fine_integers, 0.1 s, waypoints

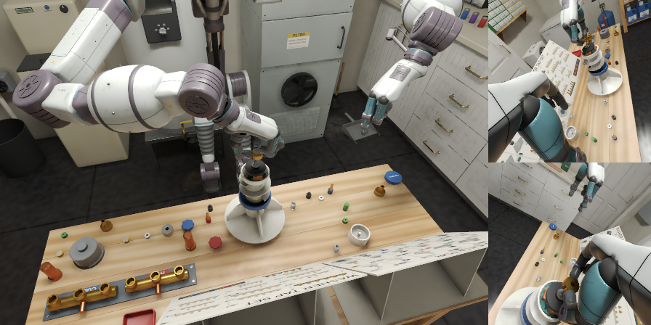R 560 11 300, 0 1 -100, 17 99 1, 12, tips 24 35 133, 26 79 135, 9 56 79. L 527 360 331, 0 0 -100, -53 85 0, 56, tips 21 -6 153, 21 -110 155, 9 -54 92. Camera 1079 -138 835, -68 15 -72, 23 97 -2
56026,1096,30016,-2605,-31298,-178,1188,2427,3519,13288,2612,7887,13506,871,5607,7875,52661,35994,33078,8575,-30183,-24,5594,2127,-572,15348,2142,-11005,15471,890,-5407,9244

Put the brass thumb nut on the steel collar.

56030,816,29117,-2619,-31325,-193,0,2454,4032,13073,2724,7214,13250,873,5512,7952,52642,35990,33070,8686,-30122,9,5589,2125,-527,15345,2141,-11023,15470,891,-5377,9165
